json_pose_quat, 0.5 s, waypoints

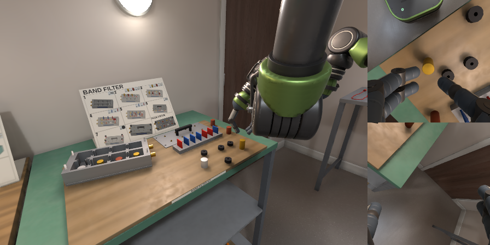R 395 -222 185, 67 -7 -74, 62 -48 62, 126, tips 0 -75 146, 12 74 147, -12 74 147. L 457 -30 97, -1 1 -100, 45 89 0, 24, tips 0 21 145, 12 -20 147, -12 -20 146. Base. Camera -43 417 404, 86 -34 -38, -39 -92 -6
{"right": {"position": [0.395, -0.222, 0.185], "rotation": [0.212, 0.808, 0.464, 0.294], "gripper": 0.126, "thumb": [0.000, -0.075, 0.146], "index": [0.012, 0.074, 0.147], "middle": [-0.012, 0.074, 0.147]}, "left": {"position": [0.457, -0.030, 0.097], "rotation": [0.003, -0.232, -0.973, -0.003], "gripper": 0.024, "thumb": [0.000, 0.021, 0.145], "index": [0.012, -0.020, 0.147], "middle": [-0.012, -0.020, 0.146]}, "base": [0.000, 0.000, 0.000]}

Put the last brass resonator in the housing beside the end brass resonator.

{"left": {"position": [0.456, -0.029, 0.056], "rotation": [0.000, -0.232, -0.973, 0.003], "gripper": 0.033, "thumb": [0.000, 0.026, 0.145], "index": [0.012, -0.024, 0.147], "middle": [-0.012, -0.024, 0.146]}}
